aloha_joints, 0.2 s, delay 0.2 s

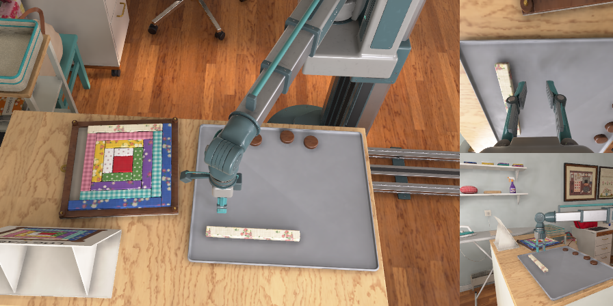R joints -64 89 142 142 0 -89 63, 381 667 56, 0 0 -100, 2 -100 0, 37. Torso joints 660. Camera 373 1256 1220, -1 -54 -84, -100 -3 3
[-1.111, 1.562, 0.142, 0.142, -0.004, -1.560, 1.094, 0.38, 0.660]

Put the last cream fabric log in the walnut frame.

[-1.241, 1.557, 0.157, 0.157, -0.004, -1.556, 1.242, 0.38, 0.660]
